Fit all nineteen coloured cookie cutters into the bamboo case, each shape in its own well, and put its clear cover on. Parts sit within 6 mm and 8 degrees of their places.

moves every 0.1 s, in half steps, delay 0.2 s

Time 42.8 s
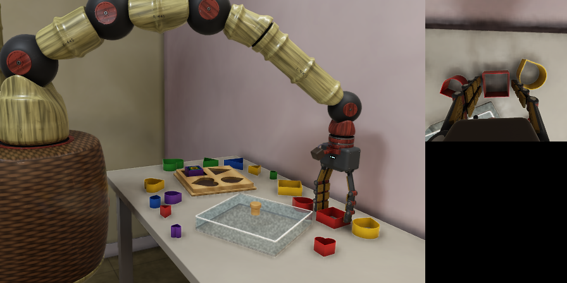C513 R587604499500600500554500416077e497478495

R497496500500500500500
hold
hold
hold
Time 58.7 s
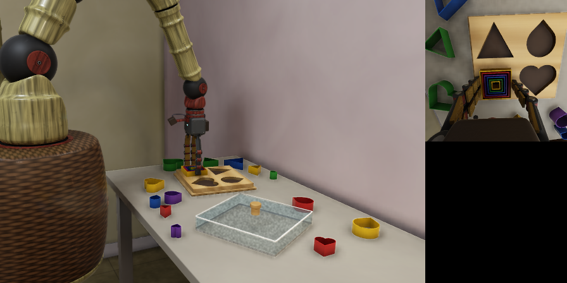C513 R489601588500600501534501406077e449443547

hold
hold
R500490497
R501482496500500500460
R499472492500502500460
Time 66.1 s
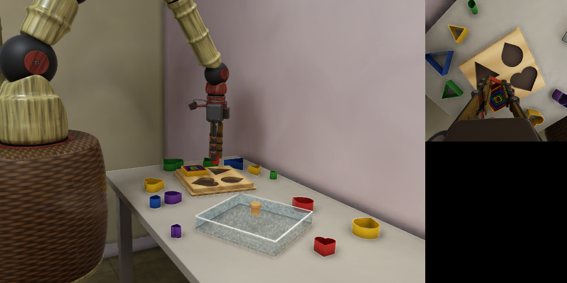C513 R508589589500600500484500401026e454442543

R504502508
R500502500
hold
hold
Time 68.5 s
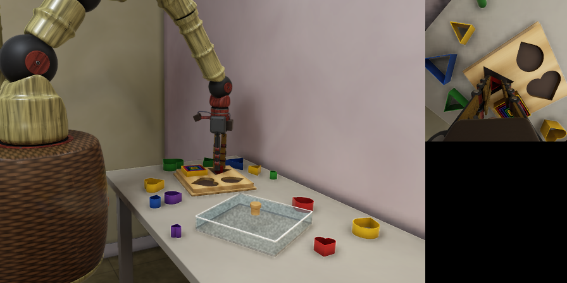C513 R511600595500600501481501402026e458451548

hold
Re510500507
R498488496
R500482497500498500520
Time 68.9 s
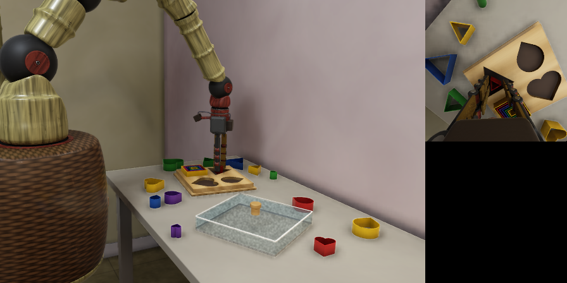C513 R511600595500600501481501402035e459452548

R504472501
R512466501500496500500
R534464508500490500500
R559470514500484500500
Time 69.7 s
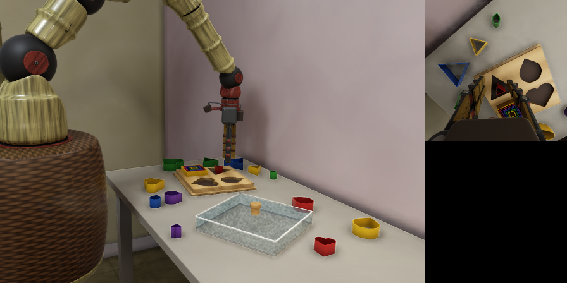C513 R523592598500600500493500400055e462452548

R573510519501480498500
R555512513501484498500
R532510507501490498500
R516506502501494498500
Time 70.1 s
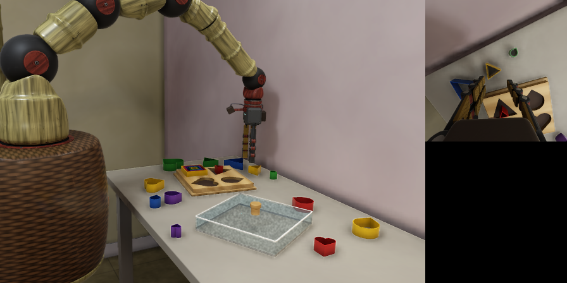C513 R542594603499600500511500401055e471465550

R504502498
hold
R500498497
hold
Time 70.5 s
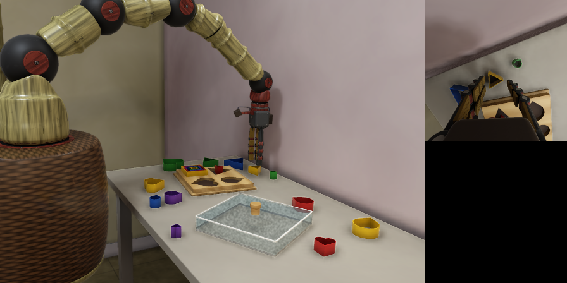C513 R546596605499600500516500401055e474470551

hold
hold
R498502499
R498512499
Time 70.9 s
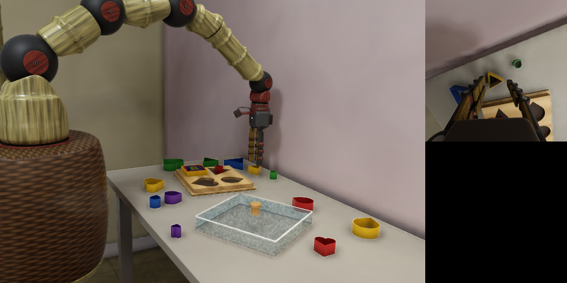C513 R547597605500600501516501401055e474470551

R497522498
R498526496
R500522497
R500514497
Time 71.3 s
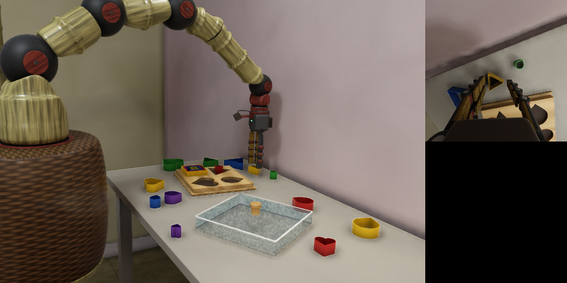C513 R546600605500600500516501401055e475472552

R500504497501500498500
R498498496
hold
R500496497500500500485
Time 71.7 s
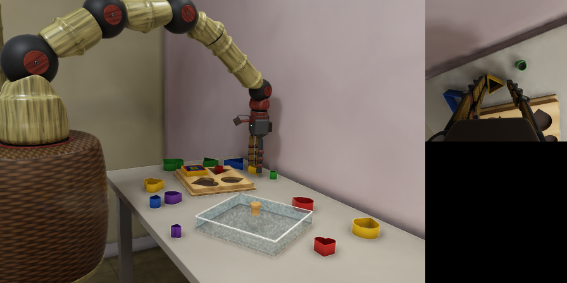C513 R547604605500600501516501401055e475475552

hold
hold
hold
hold
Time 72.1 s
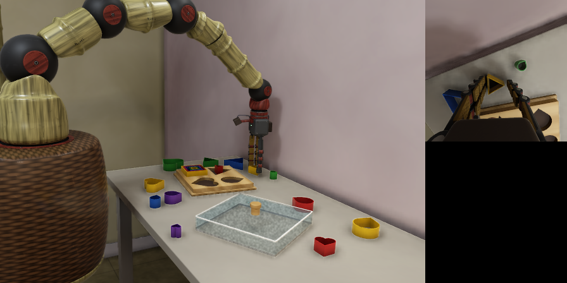C513 R547604605500600501516501401053e475475552

hold
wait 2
R498494496
R498486496
R498476496
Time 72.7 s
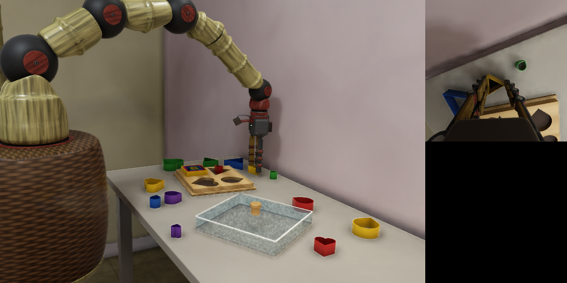C513 R547604605500600501516501401042e475475552

R497462498
R491452496500502500500
R474446491500508500500
R453446483500514500500
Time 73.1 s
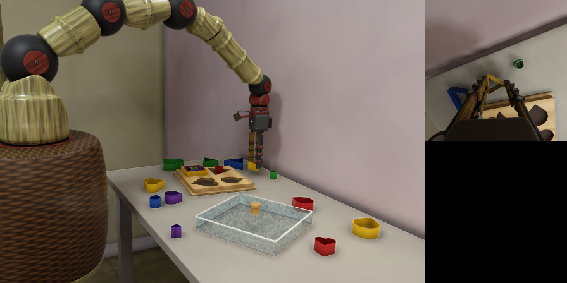C513 R546598605500600501516501401042e474472551

R427456474500520500500
R407470468500524500500
R396488466499526502500
R401500466500528503500
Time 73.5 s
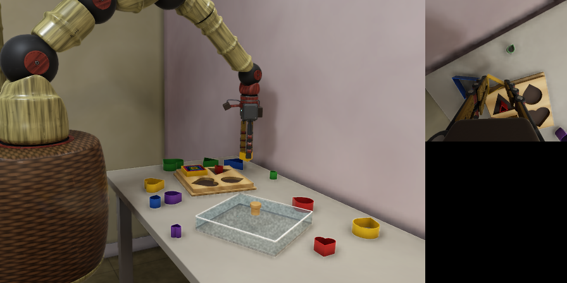C513 R535589601501600501504501400042e468458549

R417508471500524503500
R435510477499518502500
R457508484499512502500
R476506489
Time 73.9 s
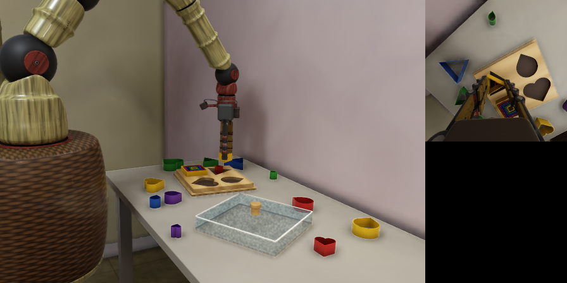C513 R515590595501600501486501401042e458447546

hold
hold
R500496497500502500500
hold
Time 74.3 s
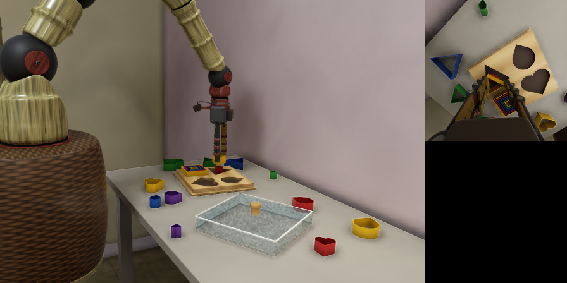C513 R511591594500600501482501402042e456445546

hold
hold
R500504497
R500512497500498500500
R500522497
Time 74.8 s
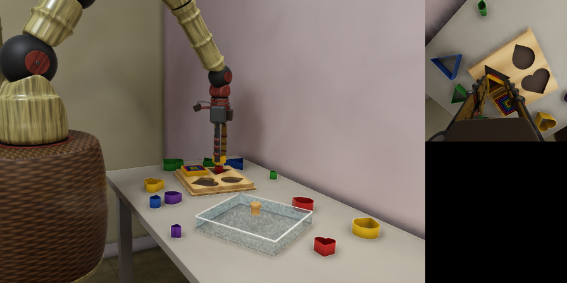C513 R511591594500600501481501402042e456445546

R500526497
R498526496
R500522497
R501514498
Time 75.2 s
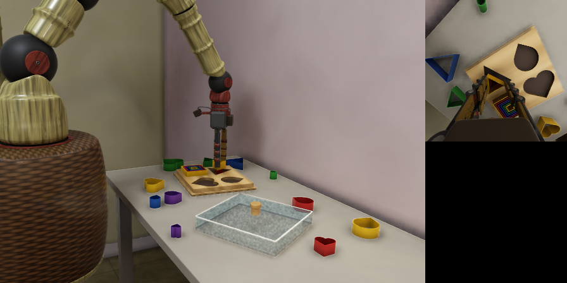C513 R511597594500600500482500402042e457448547

R500508497501500498509
hold
R498498496500500500500
hold
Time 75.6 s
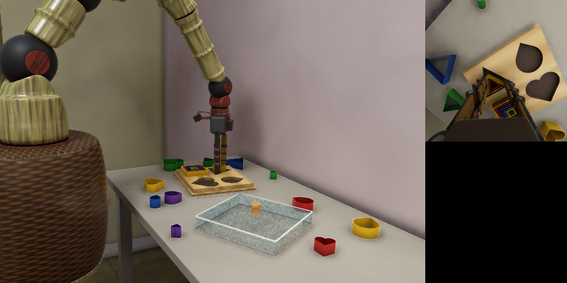C513 R511601594501600500482501402042e458451548

hold
hold
hold
R498490499
R498482499500500500520
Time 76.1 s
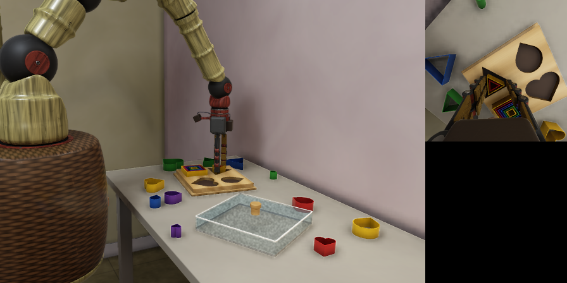C513 R511601594501600500482500402051e459451548

R499472502500502500500
R496466509500504500500
R490464530500512500500
R480470550500518500500
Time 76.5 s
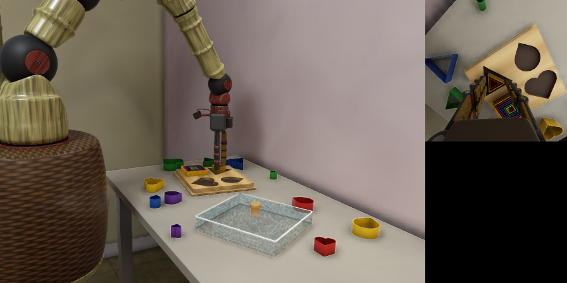C513 R511597594500600500481500402051e458449548

R476482569500526500500
R472492581502530501500
R473500584503530500500
R472508579502530501500
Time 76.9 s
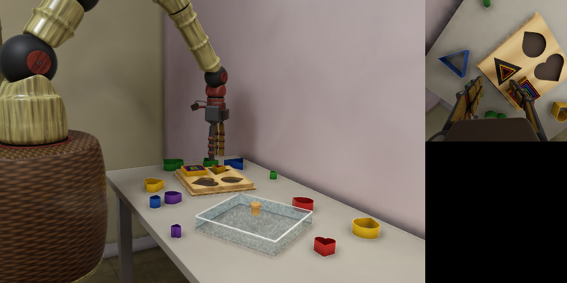C513 R507592607501600500466500406071e454448552

R475512564502524501500
R482512549503518500500
R490510527501512498500
R494506511
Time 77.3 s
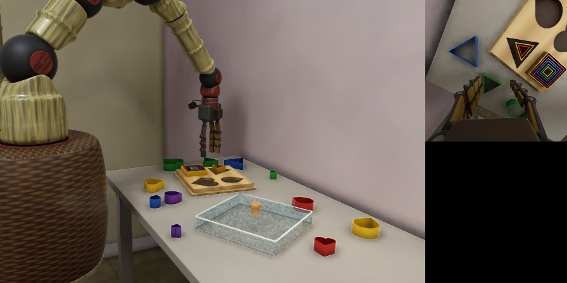C513 R502595623500600500449500414071e451454561

R499502502502502501500
R498500499
R500498497
hold
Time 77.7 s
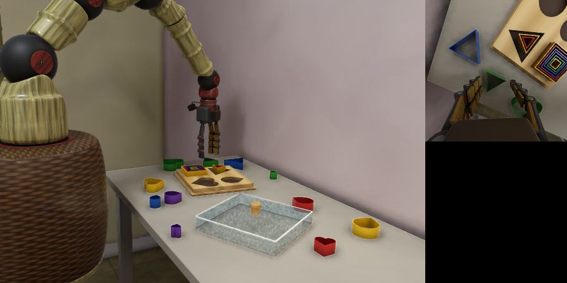C513 R501597626500600500445500416071e451457564

hold
R500504497
R500514497
R500522497
R500524497
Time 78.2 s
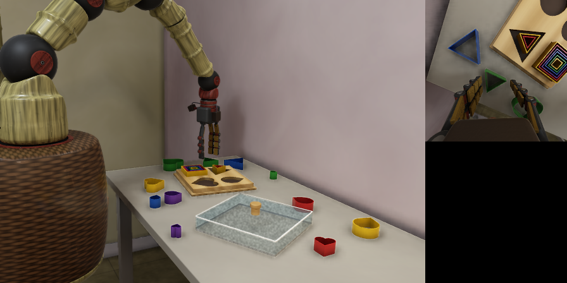C513 R501598626500600501445501416071e451458564

R500520497
R498514496
hold
hold
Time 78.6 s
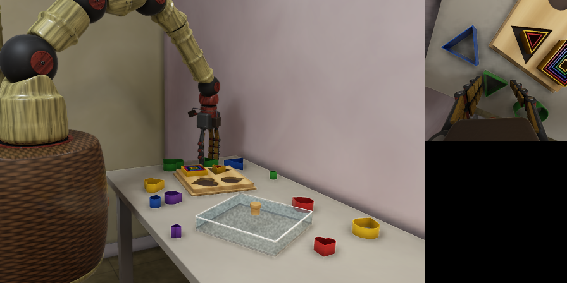C513 R501603626500600501445500416071e452461565

hold
R500496497500500500486
hold
hold
hold
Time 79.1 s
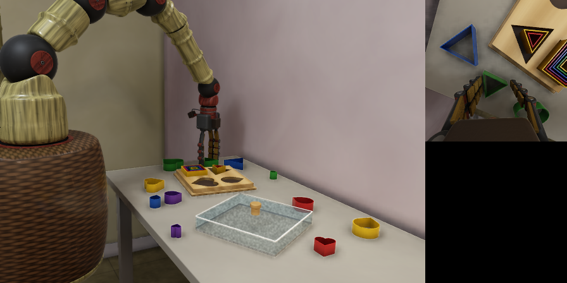C513 R501604626500600501445500416071e452462565

hold
hold
R500498497501500498497
hold
